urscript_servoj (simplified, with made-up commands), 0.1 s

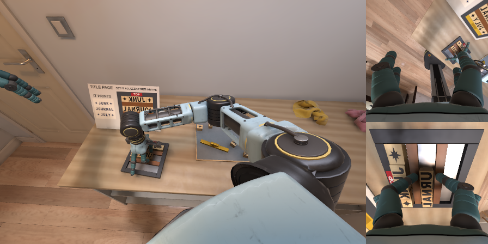R joints 62 28 -81 97 65 -88 -68, 442 -69 35, 0 0 -100, -71 71 0, 32, tips 19 -24 131, 19 24 131, -19 94 114, -19 -94 114. L joints 128 18 -122 56 -51 97 -60, 564 170 381, 0 0 -100, 0 -100 0, 112, tips 19 66 131, 19 -66 131, -19 -66 131, -19 66 131. Torso joints 705. Base. Head -36 50. Camera 117 -45 601, 52 -38 -77, -59 -81 0
right: servoj([1.0838, 0.4862, -1.4138, 1.6881, 1.1366, -1.5383, -1.1831])
right: rq_move(181)
right: set_thumb([0.019, -0.024, 0.131])
right: set_index([0.019, 0.024, 0.131])
right: set_middle([-0.019, 0.094, 0.114])
right: set_ring([-0.019, -0.094, 0.114])
left: servoj([2.2423, 0.3160, -2.1318, 0.9722, -0.8825, 1.6945, -1.0544])
left: rq_move(0)
left: set_thumb([0.019, 0.066, 0.131])
left: set_index([0.019, -0.066, 0.131])
left: set_middle([-0.019, -0.066, 0.131])
left: set_ring([-0.019, 0.066, 0.131])
set_torso([0.705])
set_base([0.000, 0.000, 0.0000])
set_head([-0.6290, 0.8731])

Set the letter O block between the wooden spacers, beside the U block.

right: servoj([1.1049, 0.5320, -1.3829, 1.7497, 1.1691, -1.5802, -1.1540])
right: set_index([0.019, 0.025, 0.131])
right: set_middle([-0.019, 0.094, 0.113])
right: set_ring([-0.019, -0.094, 0.113])
left: servoj([2.2428, 0.3160, -2.1317, 0.9731, -0.8824, 1.6945, -1.0537])
set_base([0.000, 0.000, 0.0005])
